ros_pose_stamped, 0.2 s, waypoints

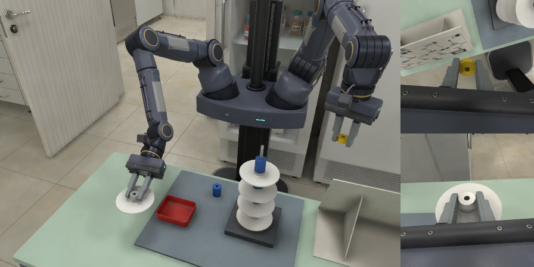R 720 -217 148, 93 2 -37, 2 -100 0, 29. L 567 311 356, 0 0 -100, -43 -90 0, 25. Base. Camera 1296 189 824, -78 -27 -56, -32 95 -2
right_pose: {position: {x: 0.7198, y: -0.2171, z: 0.1477}, orientation: {x: -0.829, y: -0.011, z: -0.560, w: 0.006}}
right_gripper: {position: 0.0287}
left_pose: {position: {x: 0.5667, y: 0.3113, z: 0.3557}, orientation: {x: -0.976, y: 0.219, z: 0.000, w: 0.001}}
left_gripper: {position: 0.0249}
base: {forward: 0.0000, left: 0.0000, turn_left: 0.000}

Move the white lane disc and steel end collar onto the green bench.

right_pose: {position: {x: 0.7330, y: -0.2548, z: 0.1138}, orientation: {x: -0.828, y: 0.013, z: -0.560, w: -0.010}}
right_gripper: {position: 0.0000}
left_gripper: {position: 0.0000}
